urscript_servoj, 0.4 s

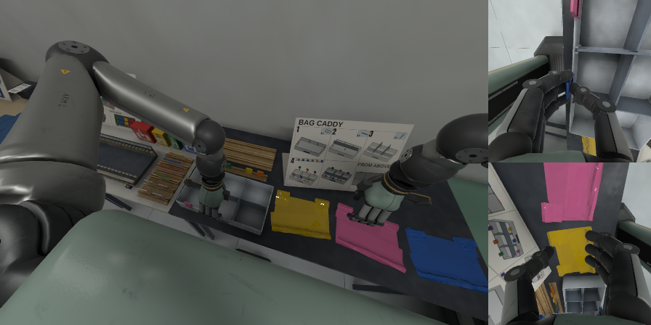R joints 123 54 -126 132 -71 8 -17, 400 -265 932, 0 0 -100, -100 0 0, 50, tips 0 -35 145, 23 33 146, 0 33 146, -23 33 146. L joints 101 40 -117 139 -70 3 1, 278 178 859, -23 2 -97, 97 -8 -23, 0, tips 0 8 145, 23 -4 145, 0 -9 148, -23 -5 145. Torso joints 707. Base. Head 17 54. Camera 124 21 1424, 55 17 -82, 29 -96 0
servoj([2.1422, 0.9452, -2.1997, 2.3047, -1.2473, 0.1404, -0.2891]) # right
rq_move(155) # right
set_thumb([0.000, -0.035, 0.145]) # right
set_index([0.023, 0.033, 0.146]) # right
set_middle([0.000, 0.033, 0.146]) # right
set_ring([-0.023, 0.033, 0.146]) # right
servoj([1.7585, 0.6924, -2.0434, 2.4331, -1.2262, 0.0602, 0.0217]) # left
rq_move(255) # left
set_thumb([0.000, 0.008, 0.145]) # left
set_index([0.023, -0.004, 0.145]) # left
set_middle([0.000, -0.009, 0.148]) # left
set_ring([-0.023, -0.005, 0.145]) # left
set_torso([0.707])
set_base([0.000, 0.000, 0.0000])
set_head([0.2987, 0.9505])

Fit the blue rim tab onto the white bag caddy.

rq_move(154) # right
set_thumb([0.000, -0.035, 0.144]) # right
set_index([0.023, 0.033, 0.147]) # right
set_middle([0.000, 0.033, 0.147]) # right
set_ring([-0.023, 0.033, 0.147]) # right
servoj([1.7325, 0.6871, -2.0568, 2.4171, -1.2186, 0.0303, 0.0086]) # left
set_thumb([0.000, 0.001, 0.142]) # left
set_middle([0.000, 0.002, 0.143]) # left
set_base([0.000, 0.000, -0.0003])
set_head([0.2960, 0.9534])
